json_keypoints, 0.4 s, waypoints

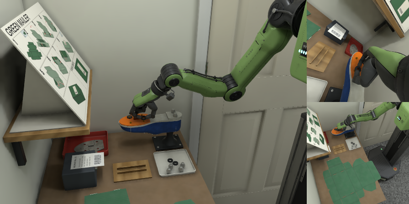R 524 -331 932, -6 -16 -99, 94 -35 0, 7, tips 18 31 107, 18 61 108, 7 45 64, -10 42 57. Base. Camera 776 566 1494, -28 -84 -46, -95 31 0
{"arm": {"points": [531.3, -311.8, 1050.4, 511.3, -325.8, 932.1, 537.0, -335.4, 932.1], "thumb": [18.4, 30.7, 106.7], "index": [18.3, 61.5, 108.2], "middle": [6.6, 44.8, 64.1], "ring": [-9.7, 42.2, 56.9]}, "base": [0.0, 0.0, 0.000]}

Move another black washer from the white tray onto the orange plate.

{"arm": {"points": [531.2, -311.9, 1038.6, 514.9, -327.2, 920.2, 533.7, -334.0, 920.2], "thumb": [18.3, 34.0, 104.4], "index": [18.7, 57.0, 106.1], "middle": [6.6, 44.8, 64.0], "ring": [-9.7, 42.2, 56.8]}}
